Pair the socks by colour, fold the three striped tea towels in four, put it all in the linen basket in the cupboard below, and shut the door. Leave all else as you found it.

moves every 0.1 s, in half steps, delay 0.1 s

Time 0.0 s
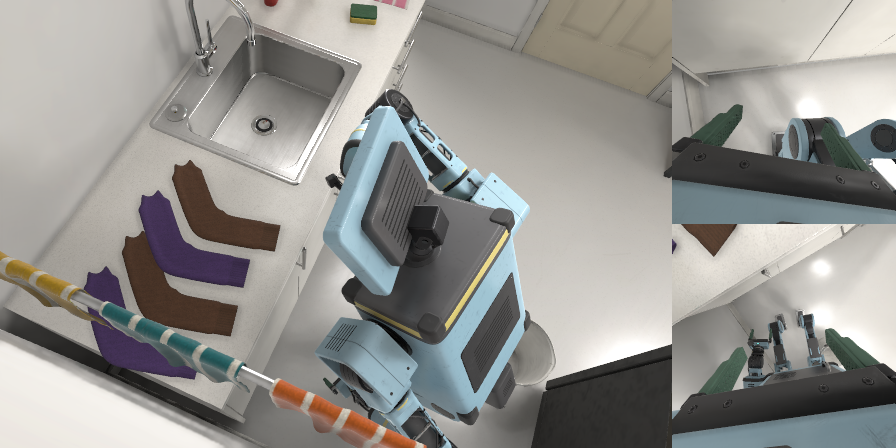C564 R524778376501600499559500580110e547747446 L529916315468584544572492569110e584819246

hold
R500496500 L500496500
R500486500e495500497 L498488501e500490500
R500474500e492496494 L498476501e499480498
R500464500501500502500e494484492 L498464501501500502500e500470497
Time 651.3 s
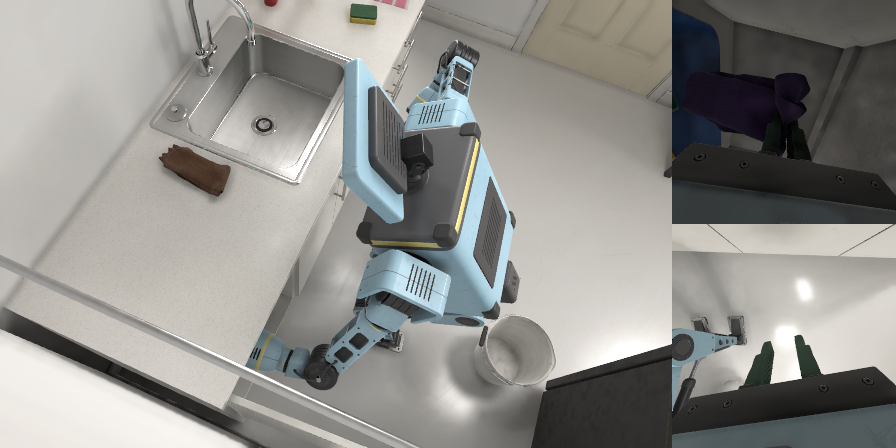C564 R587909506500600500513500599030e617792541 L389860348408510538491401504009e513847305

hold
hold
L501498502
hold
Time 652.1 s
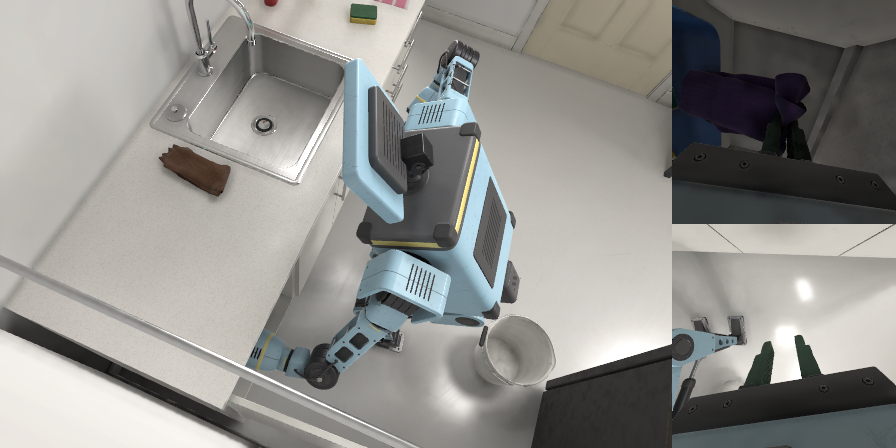C564 R587909506500600500513500599030e617792541 L389860348408510538491401504009e513848305

hold
hold
hold
hold
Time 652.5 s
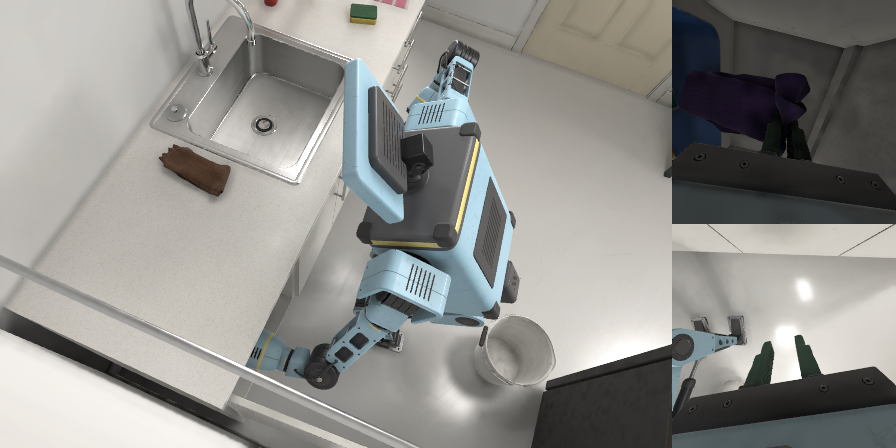C564 R587909506500600500513500599030e617792541 L389860348408510538491401504009e513848305

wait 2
L500516497499500493500
L500536497494500484500
L502554496491498476500
L506564495487498472500
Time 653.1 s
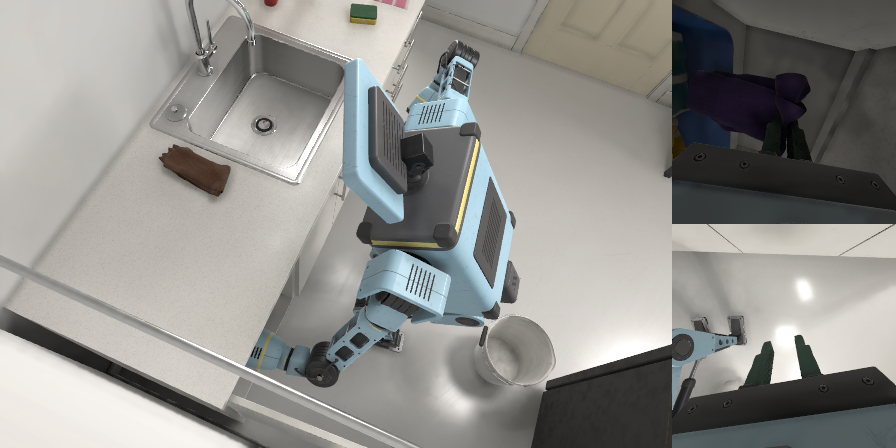C564 R587909506500600500513500599030e617792541 L389867347409521537480402508009e513850309

L516566492486500467500e503508513
L524560488486500467500e503504500
L531558485486500467500
L537556485488500466500
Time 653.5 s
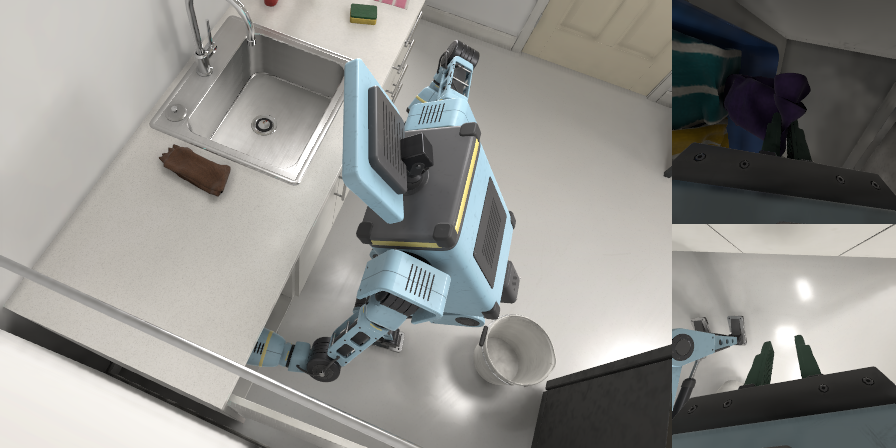C564 R587909506500600500513500599030e616792541 L394881345418546533458411518009e514852310

L540552483488500466500
L543550483486500467500
L544548484486500467500
L544546482486500467500
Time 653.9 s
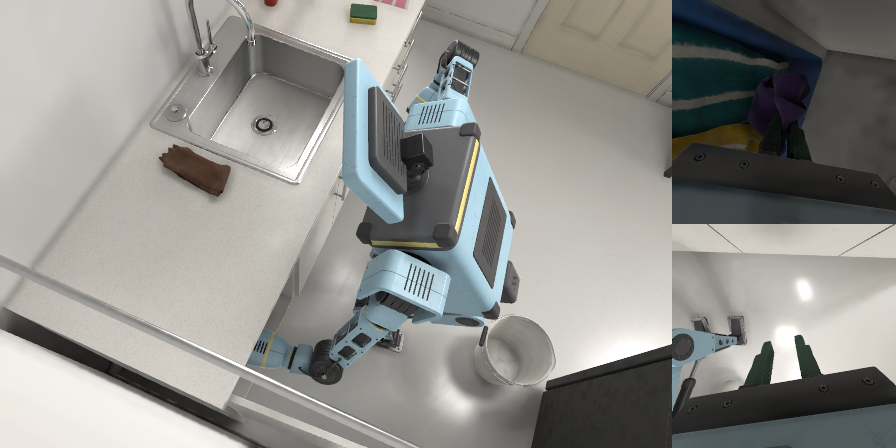C564 R587909506500600500513500599030e616792541 L403892341432568527437426526009e516851308

L544542482486500467500
L544540482486500467500
L543538483488500466500
L538532484489500468500
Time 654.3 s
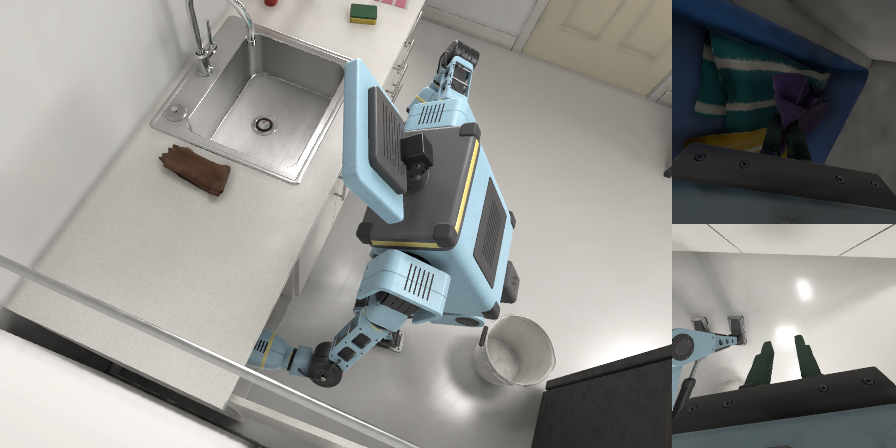C564 R587909506500600500513500599030e616792541 L413901337451585520421447532009e515850307

L531524487490500475500
L521516491492500484500
L512506495495500491500
hold
